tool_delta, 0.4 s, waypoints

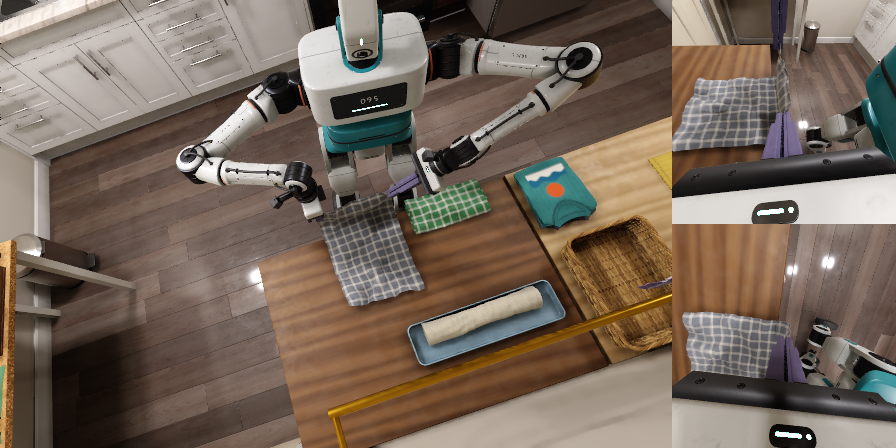R -200 1033 407, 1 100 -3, -31 3 95, 2. L 31 1037 476, -75 65 -14, -31 -15 94, 2. Base. Camera 1976, -13 93 34, 99 14 0

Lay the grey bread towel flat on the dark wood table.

R500415570468500500499 L463401533491495490498 B500500500
